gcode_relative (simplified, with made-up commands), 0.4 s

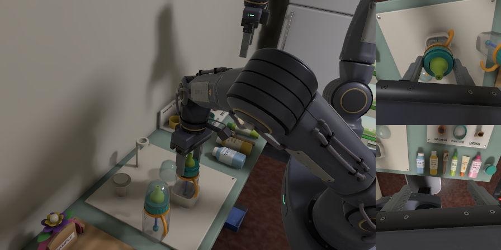R 376 -238 361, 0 0 -100, 0 -100 0, 110. L 443 82 125, 0 0 -100, 39 92 0, 57. Camera 315 700 676, 19 -81 -56, -96 -28 9

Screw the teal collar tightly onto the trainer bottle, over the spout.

T2 G91 G1 X-0.2 Y-0.3 Z-0.7 A-0.1 B0.0 C-12.8 S69.4
